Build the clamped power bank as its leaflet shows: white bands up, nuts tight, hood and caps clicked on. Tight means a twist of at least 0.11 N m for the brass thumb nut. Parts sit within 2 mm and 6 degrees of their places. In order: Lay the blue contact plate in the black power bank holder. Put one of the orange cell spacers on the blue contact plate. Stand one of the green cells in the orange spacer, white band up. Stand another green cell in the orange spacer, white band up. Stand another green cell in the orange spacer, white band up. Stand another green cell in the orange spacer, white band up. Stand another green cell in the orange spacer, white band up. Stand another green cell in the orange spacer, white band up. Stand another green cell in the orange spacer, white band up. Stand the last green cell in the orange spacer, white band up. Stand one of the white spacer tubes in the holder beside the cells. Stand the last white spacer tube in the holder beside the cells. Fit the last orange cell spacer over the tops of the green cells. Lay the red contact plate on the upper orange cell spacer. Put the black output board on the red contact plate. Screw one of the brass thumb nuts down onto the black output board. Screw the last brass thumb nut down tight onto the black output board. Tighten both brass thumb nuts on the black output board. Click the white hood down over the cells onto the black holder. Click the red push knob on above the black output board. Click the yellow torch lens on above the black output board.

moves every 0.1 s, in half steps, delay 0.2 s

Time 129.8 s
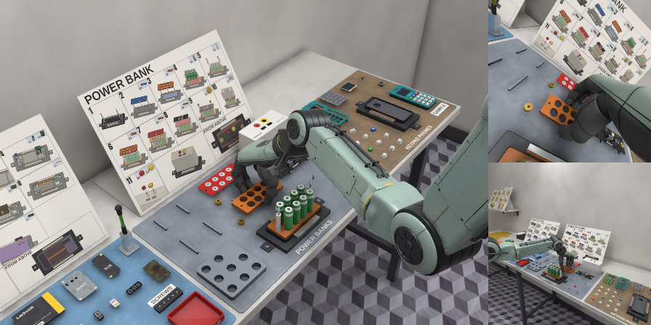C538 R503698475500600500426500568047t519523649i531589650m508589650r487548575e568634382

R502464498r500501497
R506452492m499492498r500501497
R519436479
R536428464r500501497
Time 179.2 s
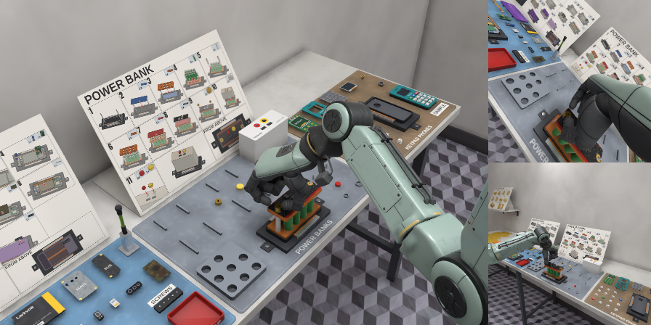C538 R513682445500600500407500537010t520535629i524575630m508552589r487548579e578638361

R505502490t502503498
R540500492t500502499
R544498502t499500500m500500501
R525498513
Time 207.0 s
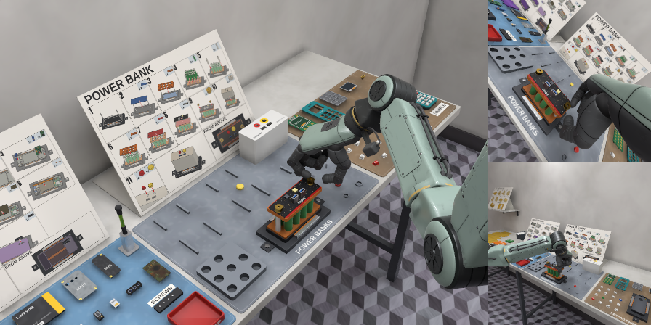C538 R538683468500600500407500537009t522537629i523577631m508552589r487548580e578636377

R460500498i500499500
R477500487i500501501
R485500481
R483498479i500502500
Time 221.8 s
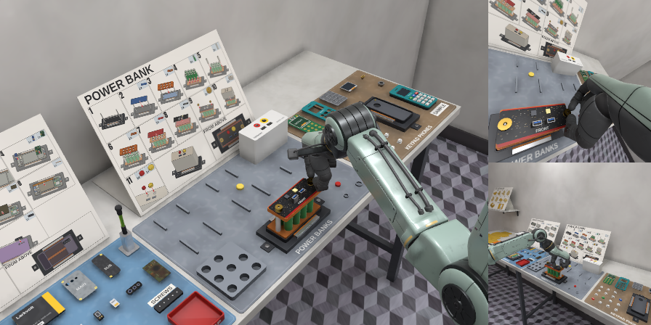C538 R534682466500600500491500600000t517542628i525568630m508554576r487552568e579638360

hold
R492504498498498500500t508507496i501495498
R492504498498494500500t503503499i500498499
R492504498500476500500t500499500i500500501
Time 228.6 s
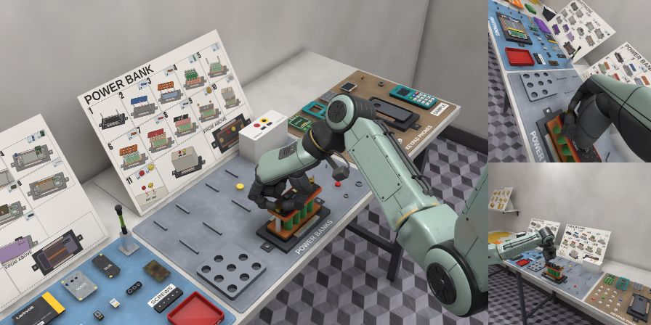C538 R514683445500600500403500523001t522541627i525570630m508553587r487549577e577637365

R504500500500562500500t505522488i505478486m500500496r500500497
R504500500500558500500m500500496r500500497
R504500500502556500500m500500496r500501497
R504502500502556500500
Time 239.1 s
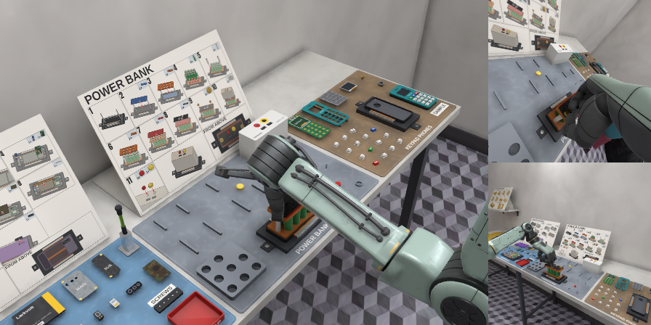C538 R516682444500600500533500594000t520542628i524570630m508552585r487549576e576638361

R498504502500470500500t500499500i500500499
R498504504500444500500i500501500
R498504504500436500500t500499500i500501500
R500502502500438500500t500499500
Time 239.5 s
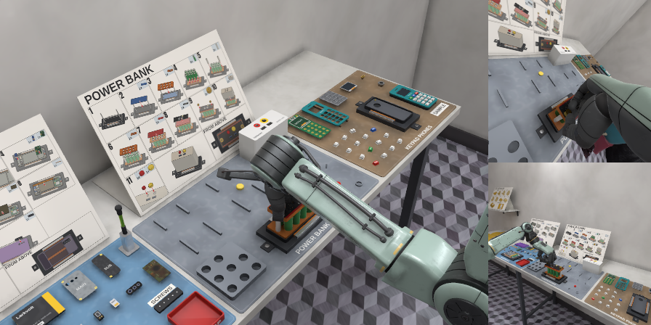C538 R516682444500600500518500598001t520541628i524570629m508552585r487549576e580638357

R500502502500442500500
R500502502500444502500
R500500500500446502500
R500498500502446502500
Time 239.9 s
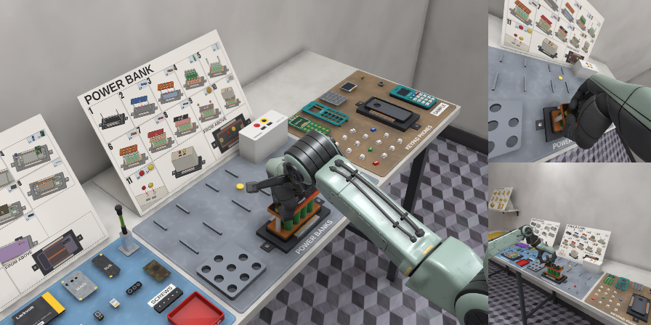C538 R515683445501600499472501596003t520540628i524571630m508552585r487549576e584638353

R498500502502446502500
R498500502500446500500
R498500500500444500500
R498500502500444500500
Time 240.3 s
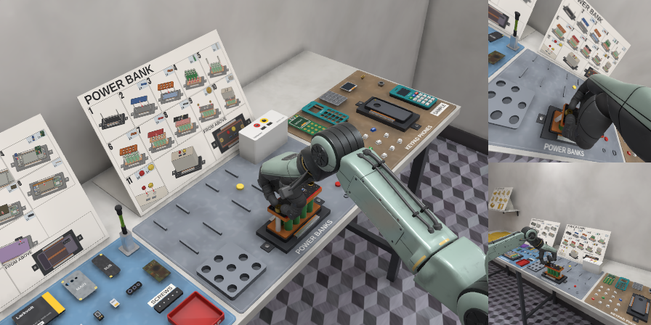C538 R515683445500600500435500576003t520540628i524572630m508552585r487549576e582638354

R500500502500442500500
R500500500498438500500
R498500500498434500500
R498500502500442500500
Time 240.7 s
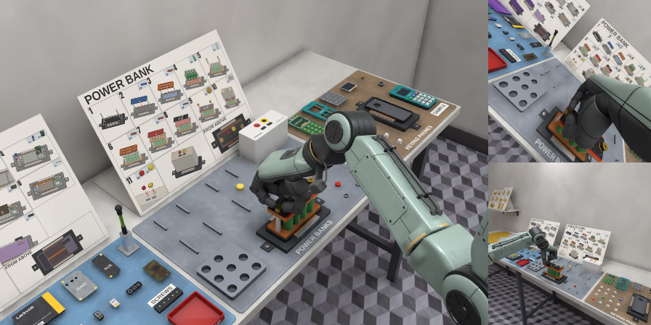C538 R515683445500600500408500540003t520540628i524572630m508552585r487549576e578638361

R500500500498468500500
R500500500498492500500
hold
Rt502503501i499501501m500500505r500499504
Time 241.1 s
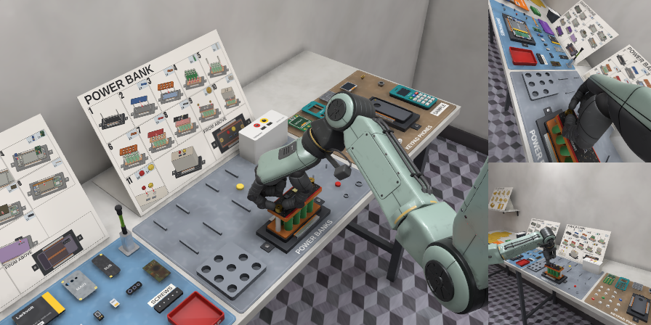C538 R514683445500600500400500508003t520540628i524572630m508552585r487549576e576637369

Rt502505501
Rt502500501i500501501
R500502500t502503498i501496498m499500500r500500499
R500502498500512500500m500500498
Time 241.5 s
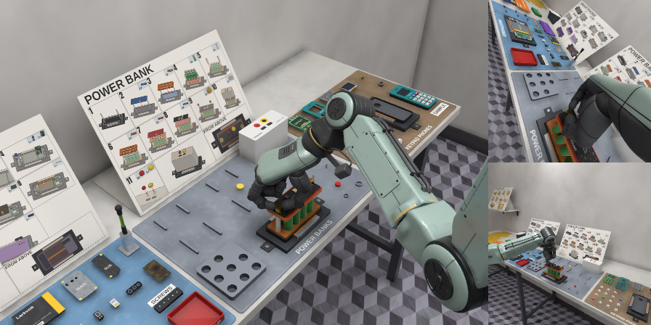C538 R514682445500600500400500508002t521542629i524573631m508552589r487548579e576637369

R500502498500542500500m500500497r500500498
R502502498500564500500t501503499i500497499r500500498
R502500496500568500500i500498500
R502502498500564500500m500500499
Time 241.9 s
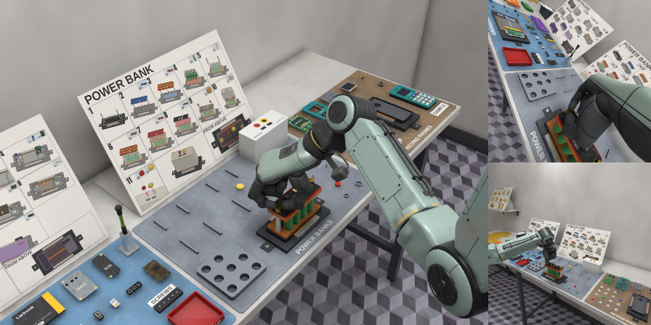C538 R515683446500600499406500535001t521542628i524571630m508552587r487548577e578638362

R502502500502560500500
R502502500502556500500
R500504498500554500500
R500504498500554498500
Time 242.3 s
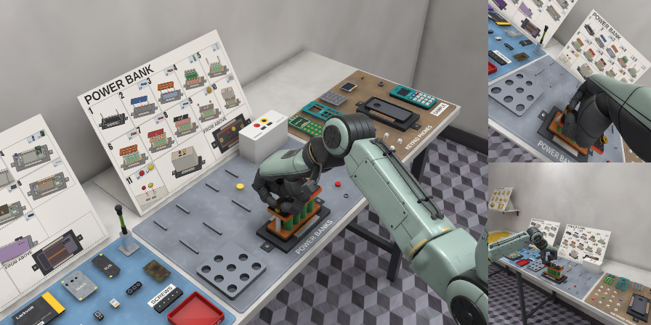C538 R515682445500600500428500569001t521542628i524571630m508552586r487548576e582638354

R500504498502552498500
R498502498502552500500
R498502498500556500500
R500504498500558498500
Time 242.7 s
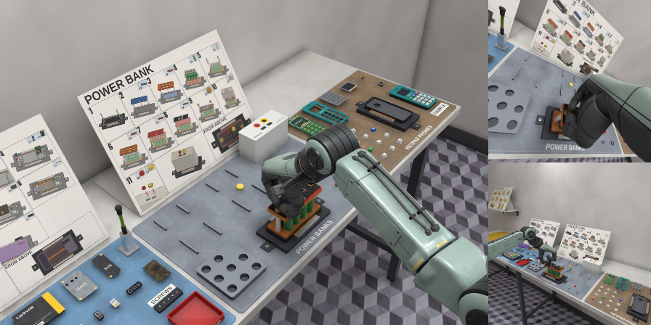C538 R516682445500600500461500592000t521542627i524570630m508552586r487548576e584638352

R500504498500558498500
R500504498500564500500
R498504498500570500500t502505499i500497499m500500499r500501499
R496502500500550498500t503506499i501496499
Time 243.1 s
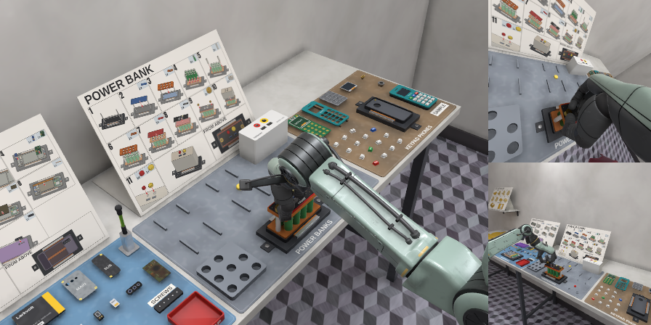C538 R516682445499600500505500600000t521542628i524570630m508552586r487548576e581638357

R496502502498520498500
Rt503504499i500498499r500500499
Rt504504499
Rt503503499i500499499
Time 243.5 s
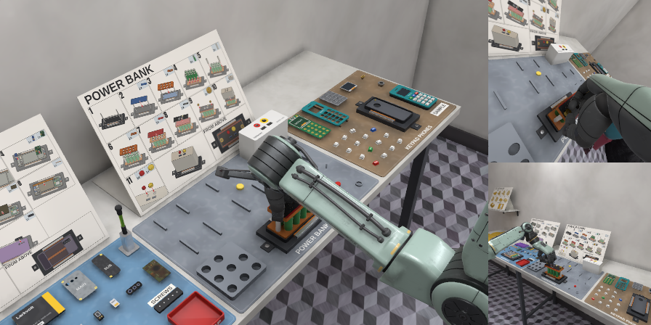C538 R516682444499600500533500594000t520542628i525570630m508552585r487549575e576638360

Rt501501500i500499500
R496504502500498498500t499500500i501500500r500500501
R496504504500478498500t500499500i500501500
R496504504500452500500
R498502504500438502500t501498500i499502500
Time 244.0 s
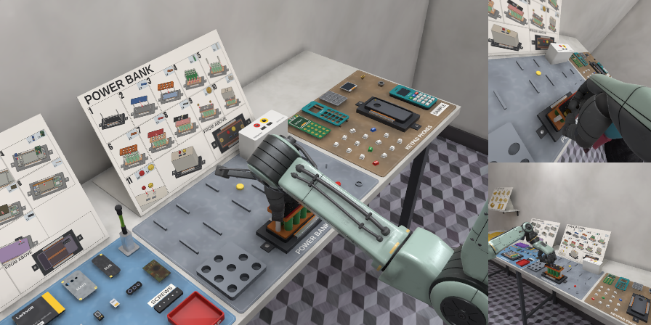C538 R516682444500600500530500595000t519542628i525570630m508552585r487549575e577638360

R500502502500438500500t501497500i500502500
R500502502502442500500t501495500i500504500
R498500502502446502500t500497500
R500500502500446502500t501498501m500500502r500500502
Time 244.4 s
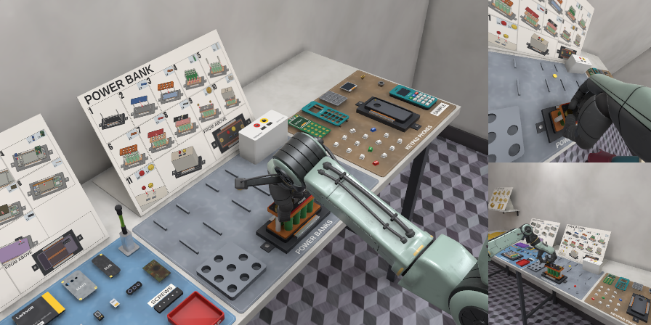C538 R515683445501600499486501599004t520539628i524573630m508552585r487549576e583638354

R500498502500446502500t501500501i499501501m500500503r500499503
R500498502500448502500t502500501m500500504
R498500502500448502500r500500502
R498500502500448500500r500500501
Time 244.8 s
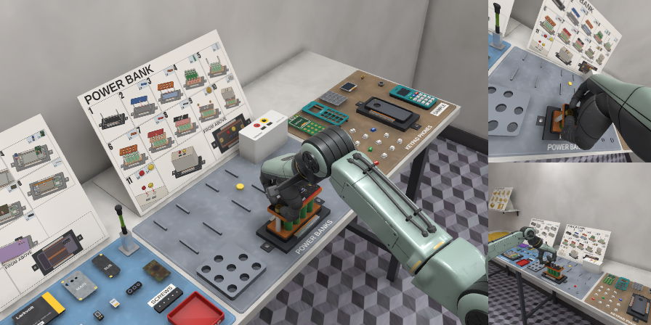C538 R515683445500600500447501585008t521537629i524576630m508552587r487549578e583638353

R500488502500462500500r500500501
R504472504500482500500
R513470513500490500500
R521480525500486500500
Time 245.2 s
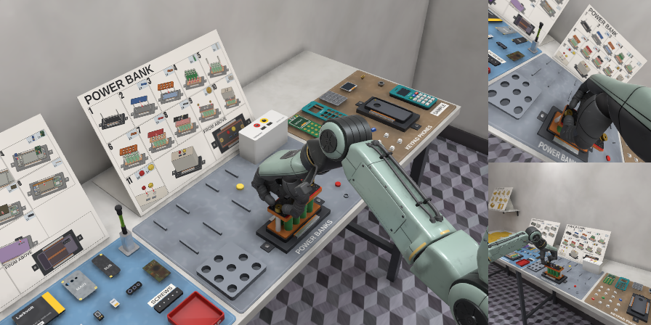C538 R515681446500600500423500563008t522537629i523576631m508552589r487548579e581638356

R532490538500478500500
R541498548498474500500
R545500555498472500500
R545500555500470500500
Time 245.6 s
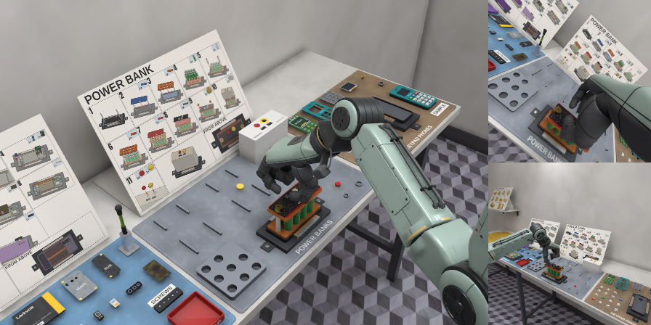C538 R520677452500600500415500552008t522537629i523576631m508552589r487548580e578638363

R540502546500472500500
R532504536500478498500
R523508523500486498500
R513514515500492500500
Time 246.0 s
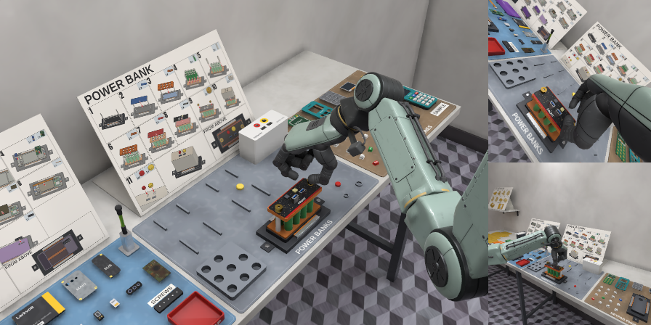C538 R530678464500600500405500531008t522537629i523576631m508552589r487548580e577636376

R508520508500496500500
R504526504
R500520500
hold
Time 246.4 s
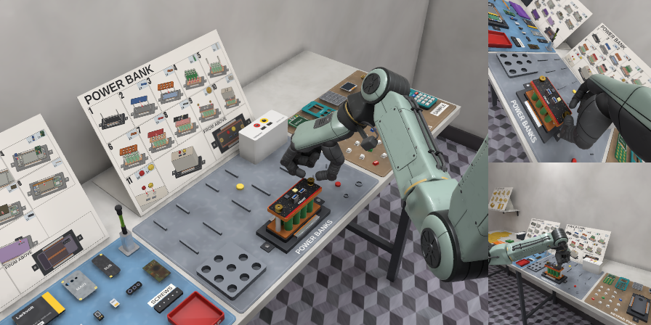C538 R533681466499600500404500527008t522537629i523576631m508552589r487548580e577635379

hold
Ri500499500
Rt500504500i500496500
Ri500495500
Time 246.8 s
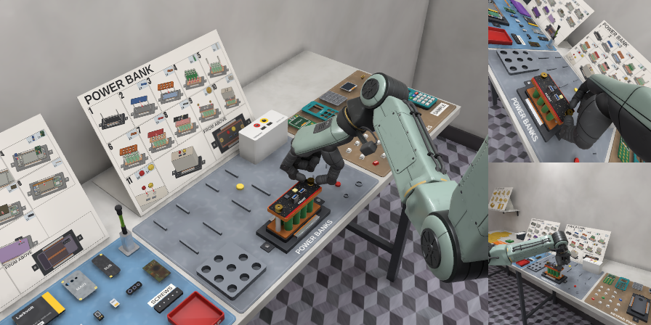C538 R532683466500600500404500527008t522537629i523576631m508552589r487548580e577635379

Ri501495500
Rt500497500i501495500
Rt501504497i501494497r500500499
Rt502513493i503487492m500500497r500500497
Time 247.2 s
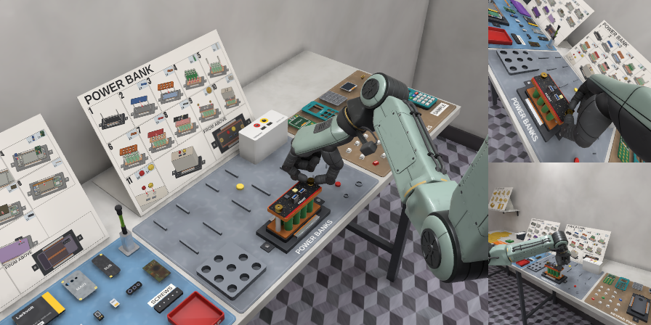C538 R532683466500600500404500527004t522538629i524571632m508552589r487548580e577635379

Rt503522488i504480486m500500496r500500496
Rt503522489i504480487
R502500498500522500500t503523488i504478486m500500496r500500497
R502500498500554500500m500500496r500500497
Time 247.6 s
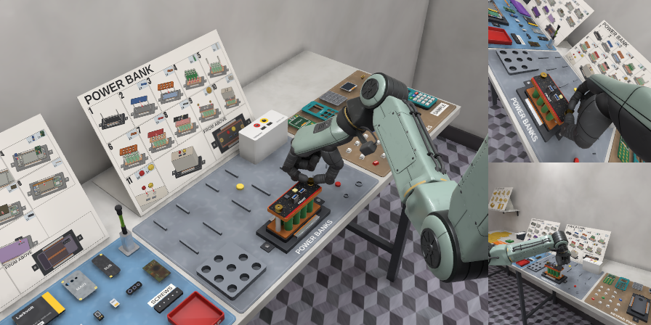C538 R532683466500600500404500530001t522541628i525570630m508552585r487548576e577635379

R502500500500568500500m500500496r500500497
R504502500500566500500m500500496r500501497
R504502500502564500500m500500496r500501497
R506502500502560498500
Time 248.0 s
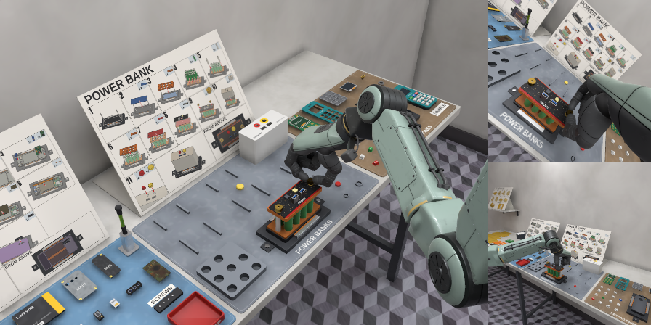C538 R532683466500600499425500566000t517542628i524570631m508552581r487549572e578637367

R508502502500558500500t511522487m500501497r500501497
R508502502500558500500
R506502498500556500500
R502502496500556500500t510523486m500501499r500502499
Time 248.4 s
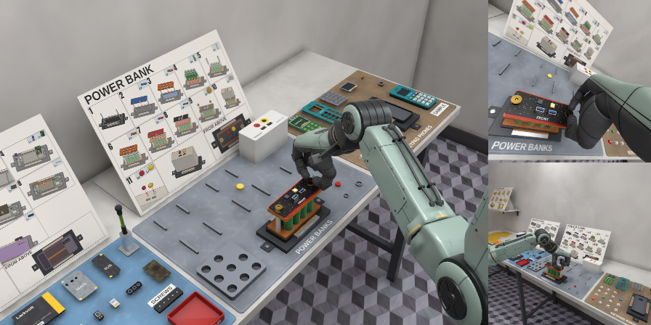C538 R533683466500600500461500592000t517541628i524568630m508553577r487550569e579638361

R498502496500548500500
R496502496502526500500
hold
hold
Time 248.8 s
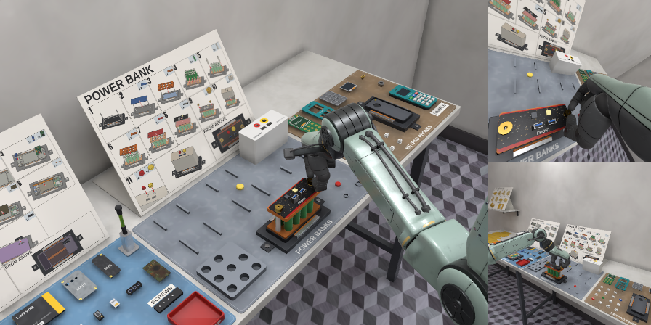C538 R534683466500600500492500600000t517542628i525568630m508554576r487552568e579638360

Rt510520489i504483490
Rt504509496i501492496
Rt500499500i500499500
Ri500501500
Rt500499500
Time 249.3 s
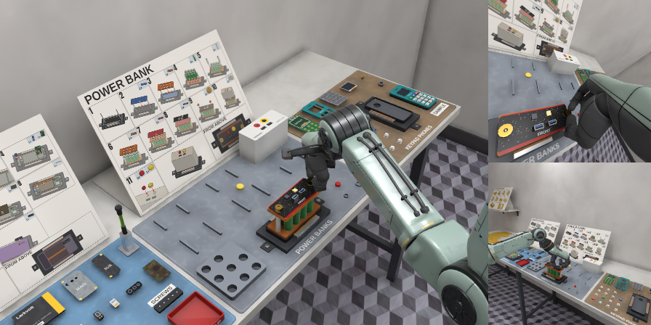C538 R534682466500600501492499600001t516541628i524568630m508554576r487552568e579638360

Rt501498500i500501500
R500502498t501497500i500502500
Rt502493501i499507500m500499503r500499502
Rt503494500i499509499m500499507r500497507
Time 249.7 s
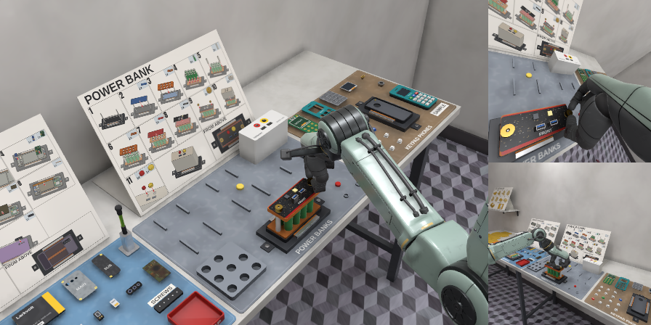C538 R533683465500600500492500600005t517539628i524571630m508554576r487552568e579638360

Rt504497500i499508500r500497508
Rt503500500i499502500m500500507r500498508
Rt502501500m500500507r500499505
Ri500498500r500500503
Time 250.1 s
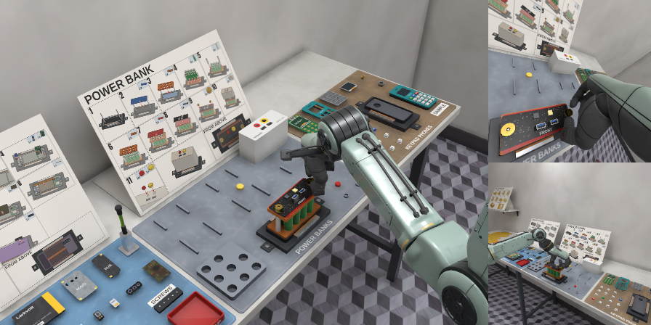C538 R533683465500600500492500600013t521534628i523579630m508553583r487549576e579638359

Rm500500504r500500502
R500498500
R500490500
R500478500
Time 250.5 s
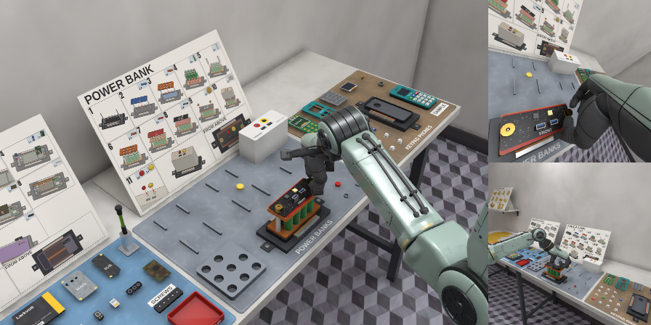C538 R533683465500600500492500600011t522535628i523577630m508553589r487548579e579638359

R500470500
R500466500498500500500
R500466500
R500468500
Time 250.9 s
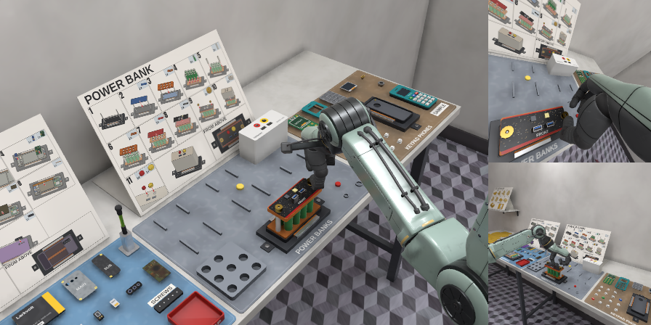C538 R533677465499600500492500600011t522535628i523577630m508553589r487548580e579638361

R500480500
hold
hold
hold
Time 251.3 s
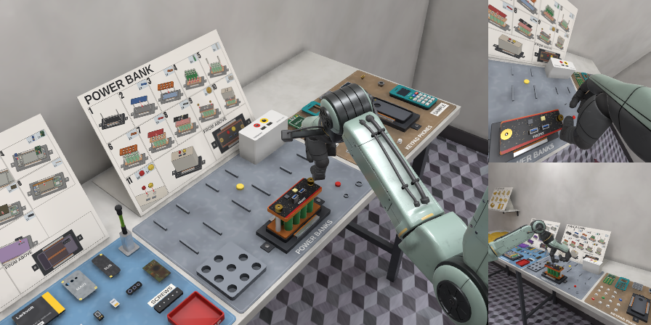C538 R534672465500600500492500600011t522535628i523577630m508553589r487548580e578638362

Rt501498504i499504505m499500503
Rt501487514i498516516m499503520r500498511
Rt500470520i500532519m497524546r498508540
Rt499461515i502537512m497551552r497538561
Rt498469506i505529503m498562538r495569552
Rt498482499i505514499m500549514r498563525
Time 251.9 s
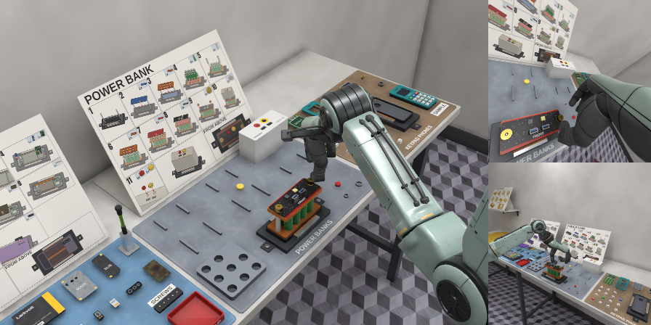C538 R533672465500600500492500600067t522507649i522610650m505574636r485556621e578638362

Rt498492498i503506499m501526502r501536504
Rm500511499r501518498
hold
Rt500499500
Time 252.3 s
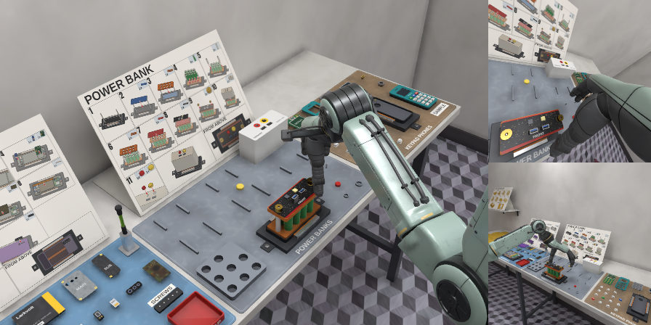C538 R533672465500600500492500600115t520488648i527626649m505624650r484620647e578638362

R495496510500496500500t500507501i500497501m500496500r500497499
R486490529500488500500t500511501i500493501m500492500r501492500
R477488555500480500500t500513501i500490501m500490500r500489500
R466492578500472500500t500512500i500490500m500489500r500489500
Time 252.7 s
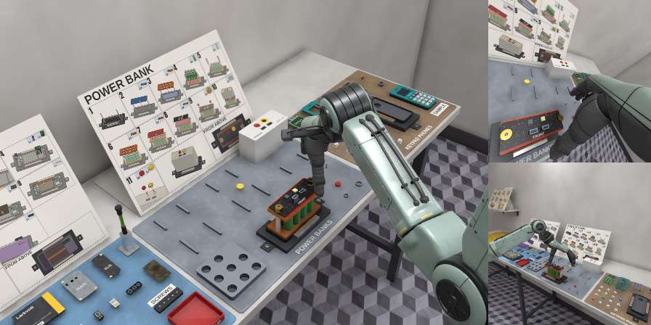C538 R533672467500600500490500599113t520491648i527624649m505623650r483623645e577637365

R461498592500466500500t500511500i500490500m500489500r500489500
R459500598502464500500t500505500i500490500m500489500r500490500
R459500598502464500500t500505500i500490500m500495500r500495500
R457500598502464502500t500504500i500496500m500495500r500495500
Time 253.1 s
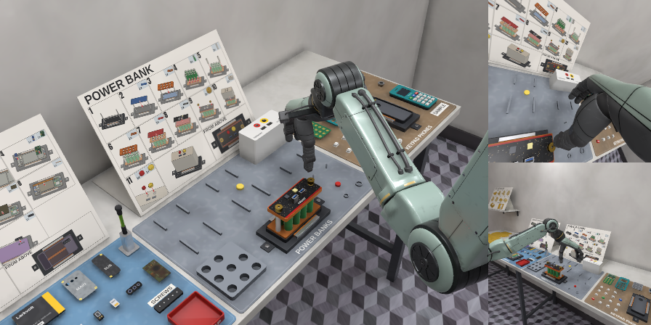C538 R525671485500600499467501595084t520507649i527610650m505609650r484609645e570634384

R459500592502466502500i500496500m500496500
R463498584502468502500t500507500i500497500m500497500
R466498578502472502500t500499500i501500500
R470502568502474502500t500499500i501500500
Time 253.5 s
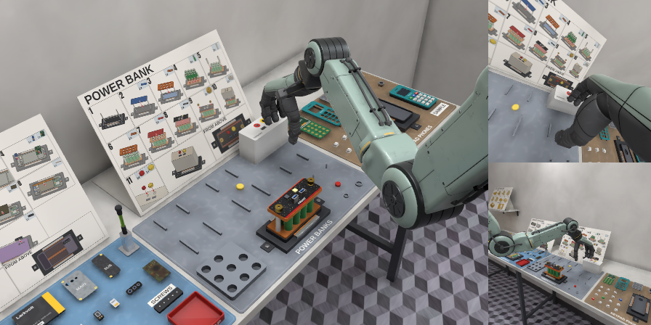C538 R516671506501600499443501582073t520511649i527602650m505602650r484603645e564624406

R475504559502478500500m500499500
R477506551502482500500i500499500
R484512535502488502500
R493520518502494502500
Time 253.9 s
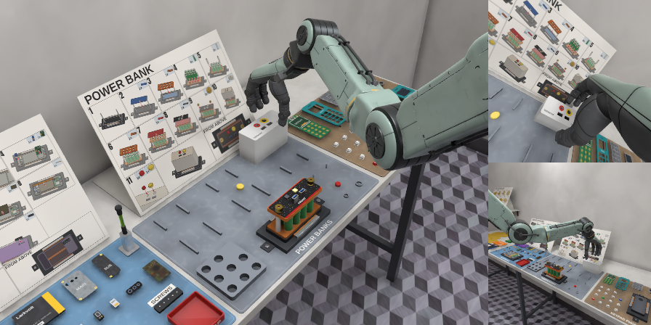C538 R509671520501600499429501570072t520511649i528602650m505602650r484602645e560611423

R498514504
hold
R498500498502500500500
hold
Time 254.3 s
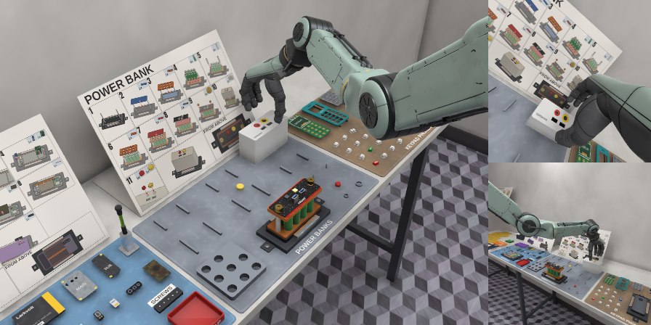C538 R508674524500600499425500567071t520511649i528601650m505601650r484602645e559608426

hold
R500504500
R500518498
R500532498
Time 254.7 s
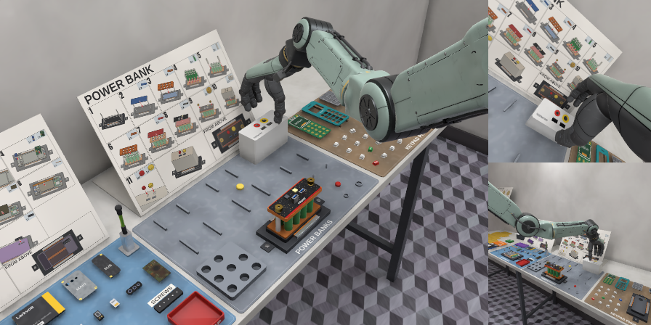C538 R508675524500600500425500567071t520511649i528601650m505601650r484602645e559608426

R498534498
R498530500
R500526500
R502522500
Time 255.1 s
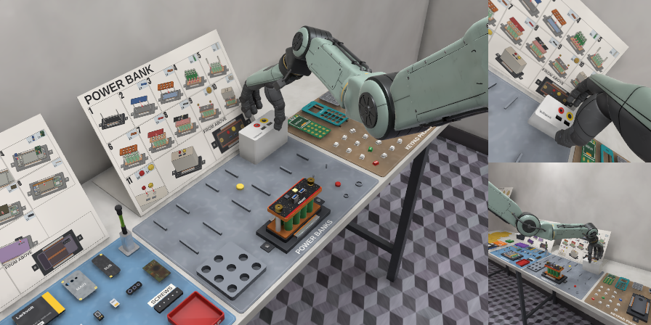C538 R507681524500600500425500567071t520511649i528601650m505601650r484602645e559607427

R500518500
R500514500
R500508500
R500502500
